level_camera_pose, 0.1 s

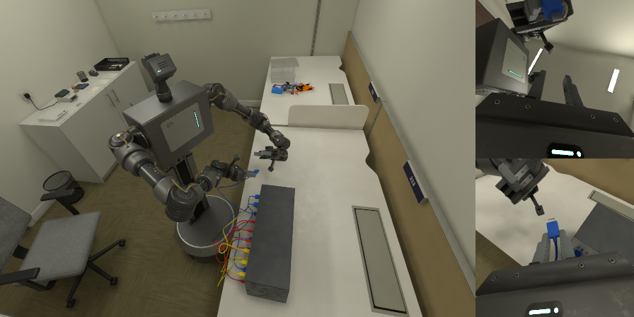R -2 889 761, 80 53 27, 48 -31 -82, 20. L 42 815 836, -61 -61 -51, 79 -44 -42, 35. Base. Camera 1127, -6 71 70, 100 9 0
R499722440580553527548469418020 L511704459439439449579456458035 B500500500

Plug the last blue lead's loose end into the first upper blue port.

R496727430582556507525474407000 L512699460438445445578449463035
